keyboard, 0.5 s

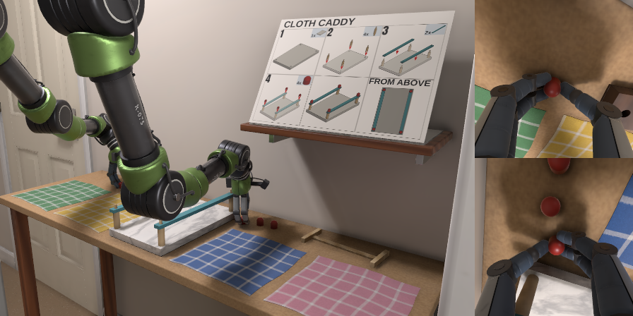R 24 483 1170, 8 100 5, -21 7 -98, 10, tips 0 -14 144, 12 12 146, -12 15 146. L -443 484 1504, 0 100 0, 94 0 -34, 9, tips 0 14 144, 12 -12 146, -12 -12 146. Base. Camera 501, 0 24 97, 100 -1 0

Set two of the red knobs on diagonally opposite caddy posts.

R> r7 s1 i1 l1 x10 L> r9 w1 x9
